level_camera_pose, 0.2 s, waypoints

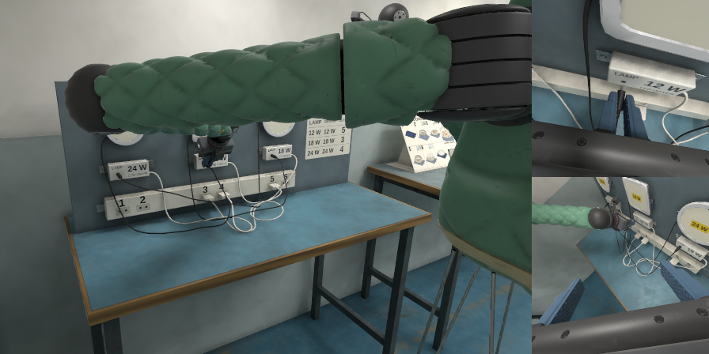R 228 3 1193, -74 66 -11, -1 16 99, 110. L -188 331 1209, -35 75 57, 85 0 52, 11. Camera 527, 1 30 95, 100 -3 0
R557501548426566489499516599110 L453583552465575557585500552011

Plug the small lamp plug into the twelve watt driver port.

L452583554466575556585500552000
